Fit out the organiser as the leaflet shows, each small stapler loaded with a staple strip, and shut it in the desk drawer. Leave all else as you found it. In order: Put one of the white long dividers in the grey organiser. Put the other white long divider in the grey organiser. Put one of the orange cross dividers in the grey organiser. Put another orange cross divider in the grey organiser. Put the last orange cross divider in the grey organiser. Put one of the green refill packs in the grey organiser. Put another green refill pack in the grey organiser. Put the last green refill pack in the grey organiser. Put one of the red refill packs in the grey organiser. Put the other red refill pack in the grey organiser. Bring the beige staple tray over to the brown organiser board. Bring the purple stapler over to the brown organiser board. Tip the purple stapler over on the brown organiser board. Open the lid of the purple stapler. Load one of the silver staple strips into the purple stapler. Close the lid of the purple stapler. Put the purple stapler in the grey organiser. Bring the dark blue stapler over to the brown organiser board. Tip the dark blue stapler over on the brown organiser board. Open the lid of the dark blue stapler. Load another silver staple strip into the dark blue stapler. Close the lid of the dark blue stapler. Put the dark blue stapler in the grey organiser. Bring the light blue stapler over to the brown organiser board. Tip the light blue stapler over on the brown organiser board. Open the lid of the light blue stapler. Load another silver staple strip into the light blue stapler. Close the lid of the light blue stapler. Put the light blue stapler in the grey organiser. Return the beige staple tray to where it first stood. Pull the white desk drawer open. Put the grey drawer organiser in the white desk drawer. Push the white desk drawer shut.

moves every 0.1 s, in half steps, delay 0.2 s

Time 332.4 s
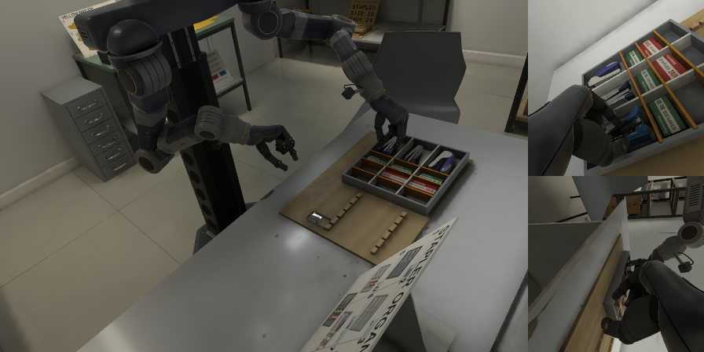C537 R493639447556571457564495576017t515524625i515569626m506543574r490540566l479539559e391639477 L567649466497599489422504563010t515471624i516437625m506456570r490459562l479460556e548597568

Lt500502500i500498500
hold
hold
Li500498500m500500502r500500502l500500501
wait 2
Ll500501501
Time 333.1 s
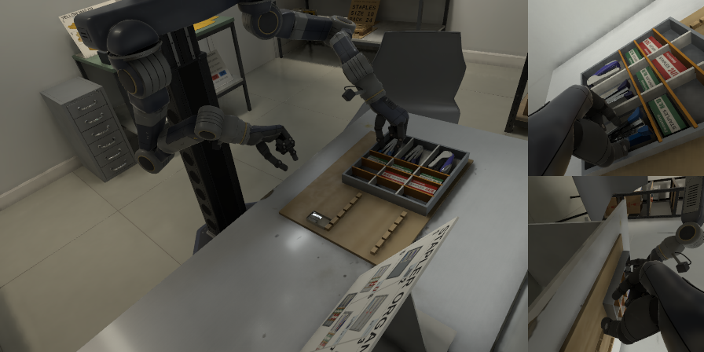C537 R494639447556571457564495576017t515524625i515569626m506543574r490540566l479539559e391639477 L566650466497599489422504563013t515473624i516433626m507456571r490459563l479460557e548598568

L498496500
L496488500
L496474500m500500501r500500501
L498448500m500500502l500500501e512470504
L498430500r500500502l500500502e518454502
L496450500
Lm500500501
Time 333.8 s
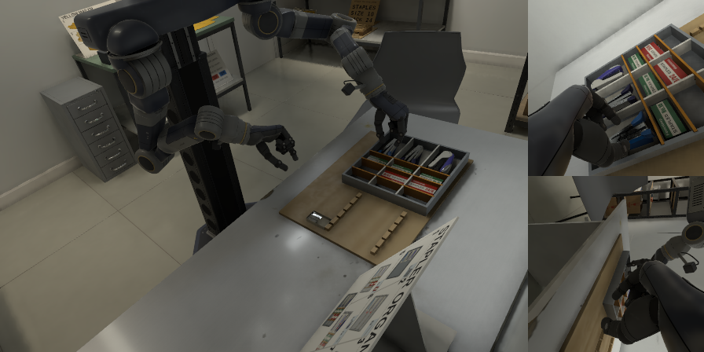C537 R494639447556571457564495576017t515524625i515569626m506543574r490540566l479539559e391638477 L566642466497599488422505563014t515473624i516433626m507456573r490460564l478461558e550591568

hold
hold
hold
L466496466500528498500t500503500i500497499
L433494433500554496500t500511500i500490499
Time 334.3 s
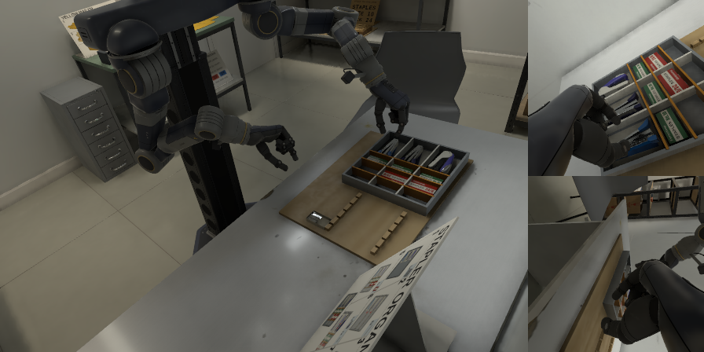C537 R494639447556571457564495576017t515524625i515569626m506543574r490540566l479539559e391638477 L566638466497599489422504563014t515473624i516433626m507456574r490460566l478461559e550590568

L423494421502560494500e529476440
L423494421502560494500e529470432
L423492421502562496500
L423492421502562496500
L421494423502562496500
